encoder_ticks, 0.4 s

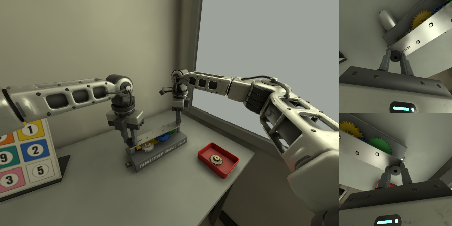R joints 101 43 -96 72 -83 94 -23, 537 -292 120, 0 0 -100, 79 -62 -1, 26. L joints 103 -1 -98 63 -75 88 25, 487 -52 121, 1 0 -100, -63 -78 -1, 26. Torso joints 313. Base. Camera 122 -40 414, 79 -39 -47, -44 -90 0
3193,2542,959,2869,1105,3118,1781,26,3223,2034,930,2770,1198,3054,2328,26,313,0,0,2048

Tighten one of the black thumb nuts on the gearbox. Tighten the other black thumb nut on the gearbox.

3200,2544,947,2873,1112,3109,2410,0,3200,2032,968,2764,1159,3079,1707,0,313,0,0,2048
